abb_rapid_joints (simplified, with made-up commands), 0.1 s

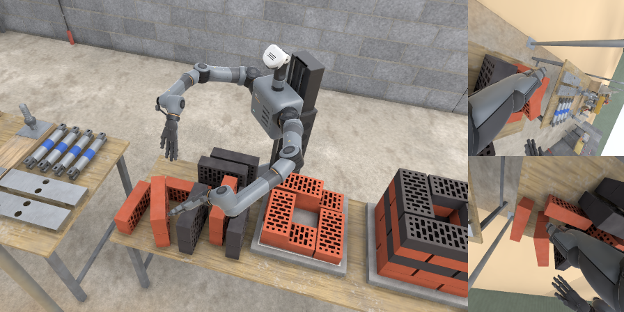R joints 92 40 -75 65 -73 44 9, 722 95 375, 76 64 -9, -24 16 -96, 28, tips 58 103 74, 33 142 97, 6 153 101, -22 144 98. L joints 83 82 -99 56 -1 54 -115, 735 396 400, 50 -86 11, -44 -14 88, 28, tips 58 -103 74, 33 -142 96, 6 -153 102, -22 -145 97. Torso joints 476. Base. Camera 893 1211 1455, -31 -62 -72, -91 41 5
T_ROB_R: MoveAbsJ [92.3,40.0,-74.7,65.4,-73.3,44.5,9.4], v10, fine, tool0;
T_ROB_R: g_MoveTo 28.4;
T_ROB_R: Set_thumb [58.1,103.0,73.6];
T_ROB_R: Set_index [33.3,142.4,96.6];
T_ROB_R: Set_middle [5.6,153.2,101.2];
T_ROB_R: Set_ring [-21.8,143.8,97.6];
T_ROB_L: MoveAbsJ [82.7,81.6,-99.0,56.3,-1.0,53.6,-115.3], v10, fine, tool0;
T_ROB_L: g_MoveTo 28.1;
T_ROB_L: Set_thumb [57.9,-103.1,74.2];
T_ROB_L: Set_index [33.3,-142.4,96.3];
T_ROB_L: Set_middle [5.6,-153.0,101.5];
T_ROB_L: Set_ring [-21.9,-144.5,96.9];
Set_torso [475.5];
Set_base [0.0,0.0,0.0];

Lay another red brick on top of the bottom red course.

T_ROB_R: MoveAbsJ [92.4,40.3,-74.7,65.9,-73.5,44.4,9.8], v300, fine, tool0;
T_ROB_R: g_MoveTo 28.1;
T_ROB_R: Set_thumb [58.2,102.9,73.6];
T_ROB_R: Set_index [33.2,142.6,96.5];
T_ROB_R: Set_middle [5.6,152.9,101.6];
T_ROB_R: Set_ring [-21.9,143.9,97.4];
T_ROB_L: MoveAbsJ [82.8,82.1,-98.9,56.9,-1.0,53.4,-115.3], v300, fine, tool0;
T_ROB_L: g_MoveTo 27.9;
T_ROB_L: Set_thumb [58.3,-102.9,73.6];
T_ROB_L: Set_index [32.7,-141.7,97.0];
T_ROB_L: Set_middle [5.6,-153.0,101.9];
T_ROB_L: Set_ring [-21.6,-144.6,96.9];
Set_base [42.9,0.1,0.3];
